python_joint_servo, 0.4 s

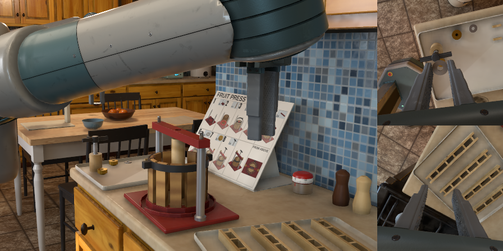R joints 116 61 -96 115 -72 99 -58, 503 -345 288, 0 0 -100, 92 39 0, 44. L joints 107 76 -91 106 98 -104 -63, 498 508 248, 0 0 -100, 100 -6 0, 27. Torso joints 780. Base. Camera -26 -955 443, 51 84 -18, 85 -52 1
right.servo_j([2.018, 1.067, -1.681, 2.013, -1.258, 1.731, -1.013])
right.gripper.move(0.044)
left.servo_j([1.867, 1.332, -1.585, 1.856, 1.715, -1.807, -1.095])
left.gripper.move(0.027)
torso.move(0.780)
base.move(0.000, 0.000, 0.000)

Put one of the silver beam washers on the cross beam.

right.servo_j([2.020, 1.067, -1.680, 2.012, -1.256, 1.732, -1.013])
left.servo_j([1.921, 1.112, -1.583, 1.890, 1.815, -1.806, -0.831])
left.gripper.move(0.021)
torso.move(0.779)
